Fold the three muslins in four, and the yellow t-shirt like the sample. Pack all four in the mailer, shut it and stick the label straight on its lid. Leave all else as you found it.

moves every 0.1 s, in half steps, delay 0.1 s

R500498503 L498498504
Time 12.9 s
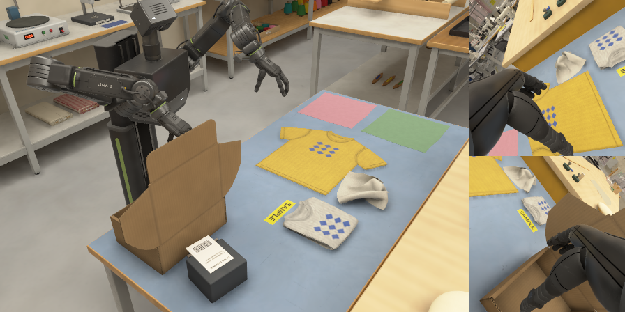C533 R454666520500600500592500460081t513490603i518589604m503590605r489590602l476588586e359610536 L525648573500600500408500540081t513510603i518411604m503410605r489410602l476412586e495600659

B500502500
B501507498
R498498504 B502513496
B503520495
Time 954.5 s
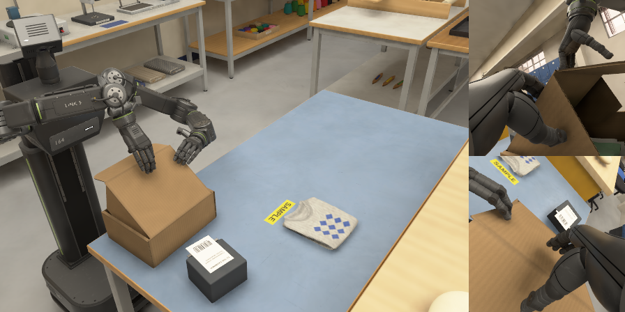C533 R425665503483598514575522437081t512490603i517587605m503589606r489590602l476588586e344619483 L448680519451546426482578560055t512495604i518427605m504429605r489432602l477431592e441693633

hold
hold
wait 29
R494502500
R494506500e497494503
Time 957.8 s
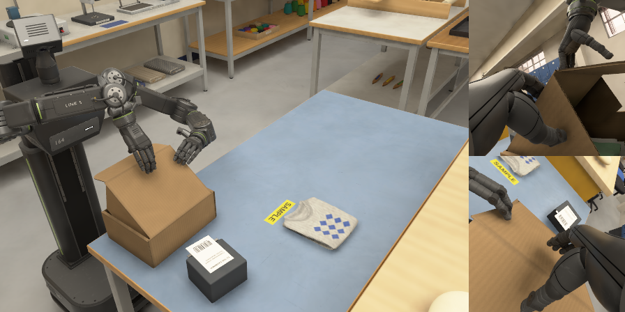C533 R425665503483598514575522437081t512490603i517588605m503589606r489590602l476588586e344619483 L448680519451546426482578560054t512495604i518427605m504429605r489432602l477431592e441693633

R493512501e496490504
R493514501e497490506
R493518501e497492503
R492520500499500499500e497492503
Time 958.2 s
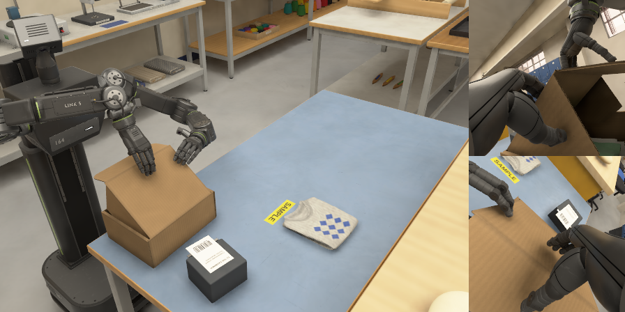C533 R425668503483598514575522437081t512490603i517588605m503589606r489590602l476588586e343617484 L448680519451546426482578560054t512494604i518427605m504429605r489432602l477431592e441693633

R493520501495500494500e494490503
R493518501492500488500e490486504
R496512501491500487500
R496510501492500488500 Lt500502500i500497500m500495500r500491500l500490499
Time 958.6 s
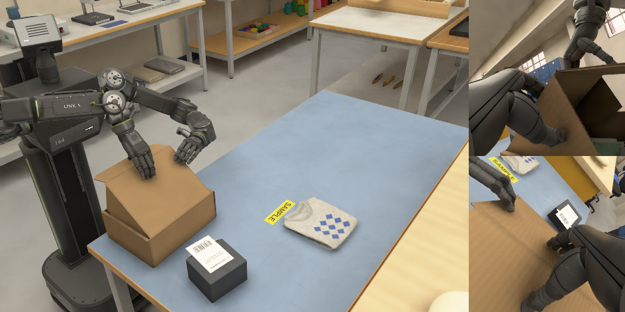C533 R424671503488599510576516437081t512489603i517588605m503590606r489590602l476588586e342615484 L448681519451546426482578560054t512495604i518427605m504429605r489432602l477431592e441693633

R496506501493500493500 Lt501501500i500498500m500496500r500493500l500493500
Lt501503500i500497500m500495500r500492500l500494499
R497500500 Li500498500l500498499
Lr500498500
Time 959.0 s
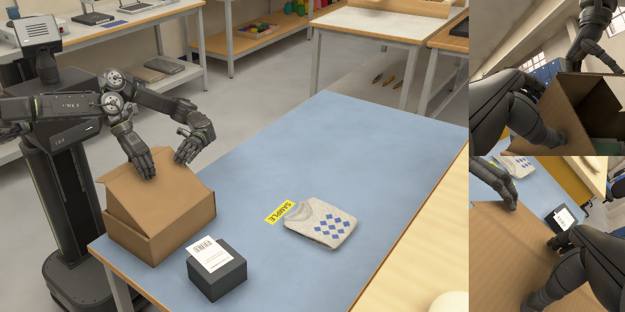C533 R424672503491599507576511436081t512489603i517588605m503590606r489590602l476588586e341614484 L448681519451546426482578560060t512498604i518425605m504425605r489425602l477423591e441693633

Lt502501500
Rt501501501
hold
R497500497t501502500 Lt502500501
R497500494
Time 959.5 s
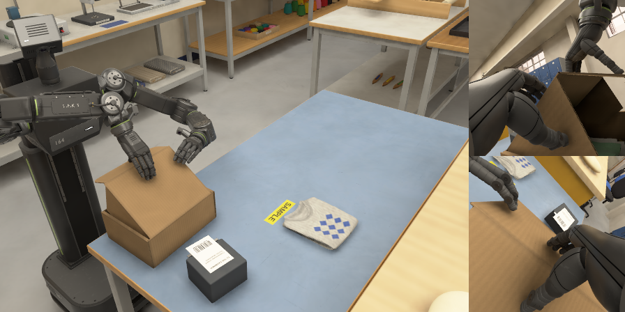C533 R424672503491599506576511436081t512489603i517588605m503590606r489590602l476588586e341614484 L448680519451546426482578560063t512499604i518423605m504423605r489423602l477424591e441693633

hold
Rt501502501 Lt502499500
hold
hold
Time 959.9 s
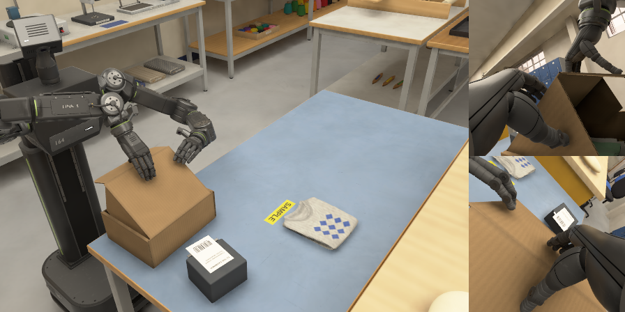C533 R424672503491599507576511436081t513488602i517588605m503590606r489590602l476588586e341614484 L448680519451546426482578560063t513499605i518423605m504423605r489423602l477424591e441693633

hold
Rt500503502 L507494510t500497500i500504500m500504500r500504500l500504500
L516488520t500496500i500505500m500505500r500505500l500505500e504490510
L532480531t500496500i500505500m500505500r500505500l499503500e505484514
Rt500503501 L540472531501500499500t500496500i500505500m500505500r500505500l499500499e508482509
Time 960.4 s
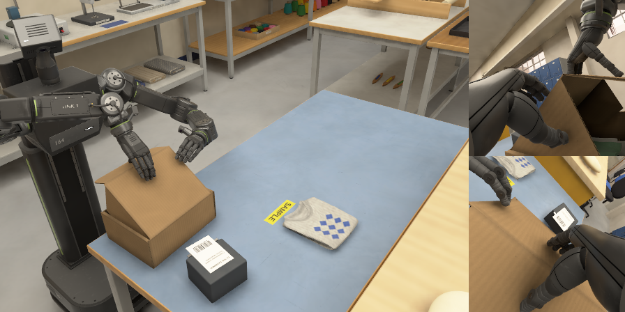C533 R424672503491599507576511436081t513489603i517588605m503590606r489590602l476588586e341614484 L449680521451546426482578560058t513497605i518427605m504426605r489426602l478430593e441693634

L538470517513498499500t500496500i500505500m500505500r500505500l499498498e516472502
L528472498526496498500t500496500i500505500m500505500r500505500
Rt500503501 L525472480533492497500t500496500i500505500m500505500r500505500l499494498
L528474471537490496500t500496500i500505500m500505500r500505500
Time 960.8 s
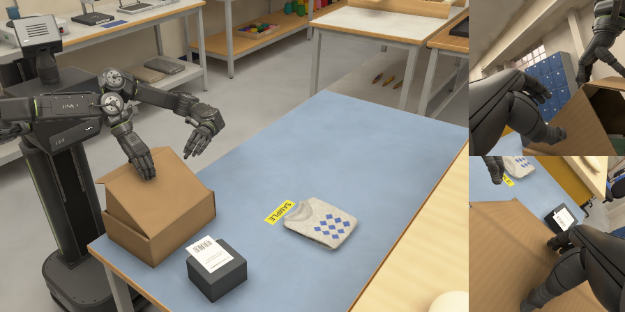C533 R424672503491599507576511436081t513489603i517588605m503590606r489590602l476588586e341614484 L456675524452553430482572567046t513492605i518433605m504433605r489433602l477430592e444687635

L535474464538490494500t500495500i500505500m500505500r500505500l500496500
L540476460538490494500t500495500i500505500m500505500r500505500
L540478457540490496500t500495500i500505500m500505500r500505500
L538482456540490496500t500496500i500505500m500505500r500505500
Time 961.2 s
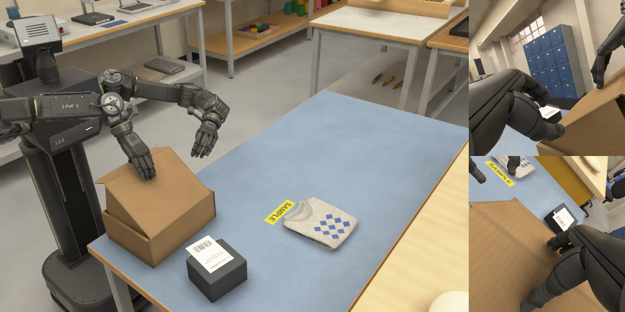C533 R424672503491599506576511436081t513489603i517588605m503590606r489590602l476588586e341614484 L463671518457569442479555581034t513486605i518440605m504439605r489439602l477424591e450674629

L536488450540490496500t500496500i500505500m500505500r500505500
L530498444538490494500t500495500i500505500m500505500r500505500
L519512433536490494500t500495500i500505500m500505500r500505500e499446405
L510526422533490494500t500495500i500505500m500505500r500505500
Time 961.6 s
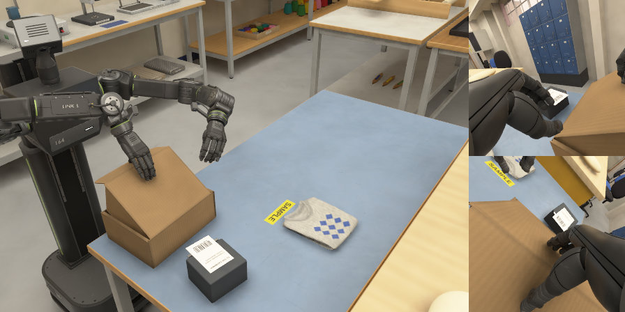C533 R424672503491599506576511436081t513489603i517588605m503590606r489590602l476588586e341614484 L470671509461582458475534591023t513481605i518446605m504446605r489445602l477425592e452664615

L498534416530492494500t500495500i500505500m500505500r500506500
L494540415528492495500t500495500i500505500m500505500r500505500
L487544416528492495500t500495500
L483548417528492495500t500495500
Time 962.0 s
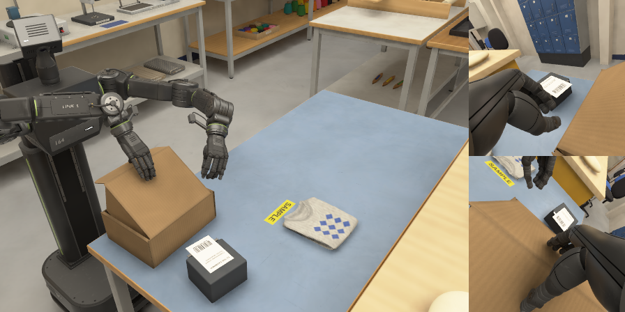C533 R424672503491599506576511436081t513489603i517588605m503590606r489590602l476588586e341614484 L471676497464589471472519594012t513476605i518451606m504451605r489451602l477425592e449657597

L478550424527494494500t500495500
L474554434526494495500t500499500
L471554445517496495500t500495498i500503499m500502499
L467556456t499498500i500499500m499500500l500502500
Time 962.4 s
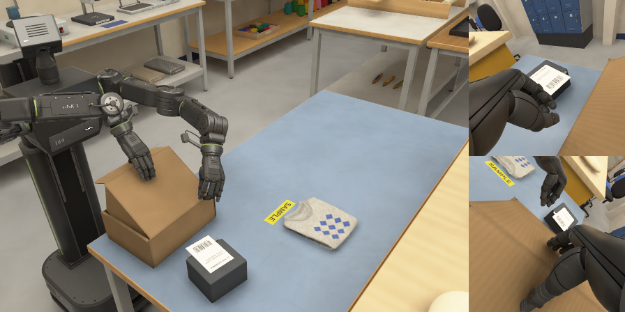C533 R424672503491599507576511436081t513489603i517588605m503590606r489590602l476588586e341614484 L468686482466593487468502595005t513471605i518453605m504453605r489452602l476425592e439654576

Rt499503501 L474552469t500496499i500501499m500501500l500507500
L479544481t501493498i500503499m500501500l500512500
L488526493t500500501i500499500m500499500l500520500
L492512500500500500500t499502501i500498501l500515500
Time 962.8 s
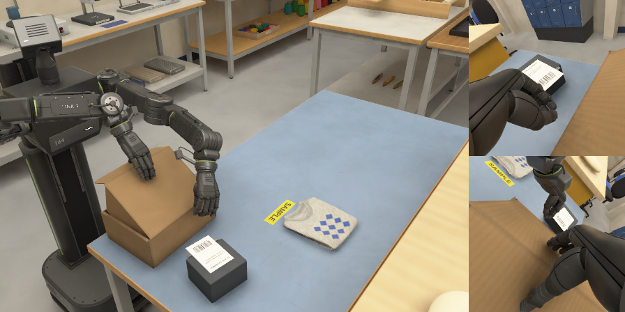C533 R424672503491599507576511436081t513490603i517588605m503590606r489590602l476588586e341614484 L464695476468594489468500595000t513465603i518455605m503454605r489453602l476435592e430655565

hold
Lt500501500l501506499
Rt498503501
hold
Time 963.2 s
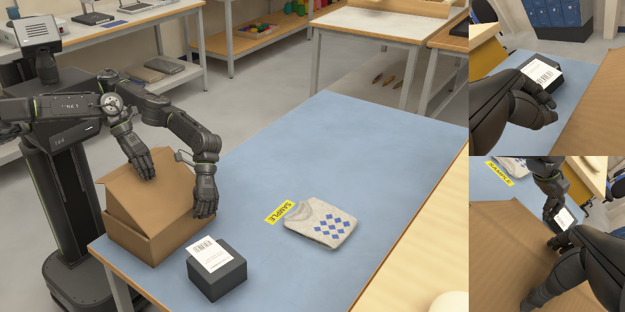C533 R424672503491599507576511436081t513490603i517588605m503590606r489590602l476588586e340614484 L464696476468594489468500595002t513468604i518453605m503453605r489453602l477450592e428656563

L496500504
Rt499502500 L493502504
L491504505
L488508508
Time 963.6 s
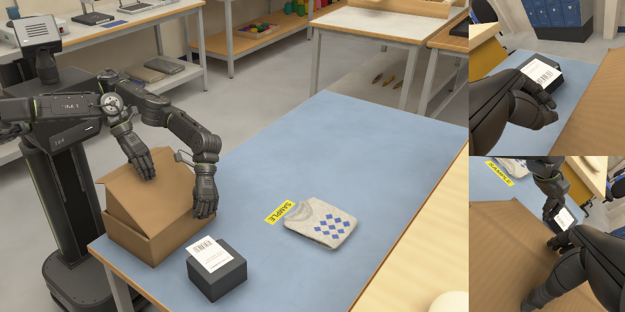C533 R424672503491599507576511436081t512490603i517588605m503590606r489590602l476588586e340614484 L464697476468594489468500595002t513468604i518453605m503453605r489453602l477451591e428656563

L488508508
L488508508
L489506505
L489506505
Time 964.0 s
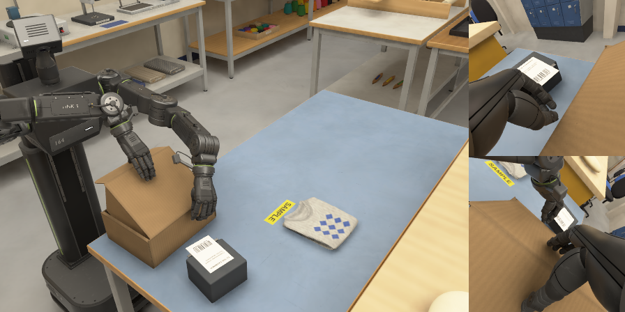C533 R424672503491599507576511436081t512490603i517588605m503590606r489590602l476588586e340614484 L462698476468594489468500595002t513468604i518453605m503453605r489453602l477451591e432658568

hold
L496500504500498500500
Rt500501501
hold
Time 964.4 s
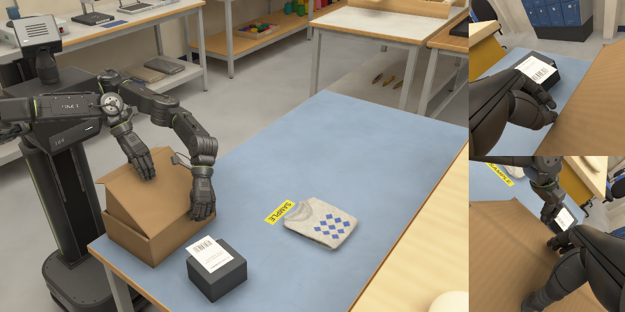C533 R424672503491599507576511436081t512490603i517588605m503590606r489590602l476588586e340614484 L461699477468594489467500594002t513468604i518453605m503453605r489453602l477451591e434660570

Rt501502501
hold
hold
L497498506
Le500494500
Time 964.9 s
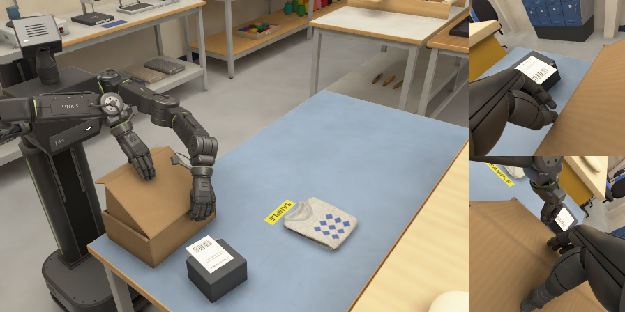C533 R424672502491599507576511436081t512490603i517588605m503590606r489590602l476588586e340614484 L461699476468594489467500594002t513468604i518453605m503453605r489453602l477451591e434659570

hold
L496498504
hold
hold
